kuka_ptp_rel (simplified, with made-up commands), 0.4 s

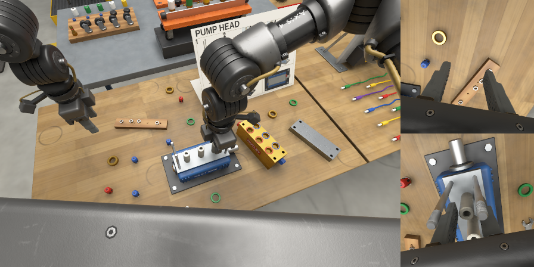R joints 103 0 -112 121 -64 -1 96, 370 -31 112, 0 1 -100, -92 -39 -1, 29. L joints 112 52 -120 129 -72 2 96, 411 341 150, 0 0 -100, 92 39 0, 49. Torso joints 742. Base. Head 3 60. Camera 117 4 621, 50 2 -87, 5 -100 0

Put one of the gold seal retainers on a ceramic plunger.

R: PTP_REL {A1 2.23, A2 0.54, A3 1.86, A4 1.12, A5 -0.61, A6 2.40, A7 0.93}
L: PTP_REL {A1 0.01, A2 0.02, A3 0.00, A4 0.07, A5 0.00, A6 -0.03, A7 0.04}
